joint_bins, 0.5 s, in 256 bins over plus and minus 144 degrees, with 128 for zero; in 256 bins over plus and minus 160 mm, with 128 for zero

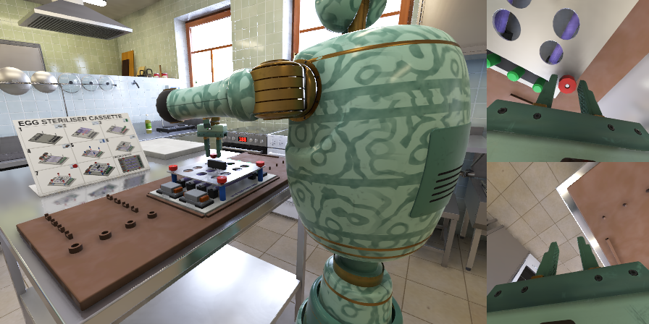R joints 113 53 -106 90 -114 105 2, 519 -336 164, 0 0 -100, 0 100 0, 34. L joints 91 27 -84 79 121 -112 37, 557 156 104, 1 1 -100, 77 64 1, 37. Torso joints 338. Base. Camera -316 561 323, 82 -51 -26, -54 -84 -3

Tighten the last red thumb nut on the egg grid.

128 128 128 128 128 128 128 78 133 128 121 128 130 134 169 85 128 128 128 128
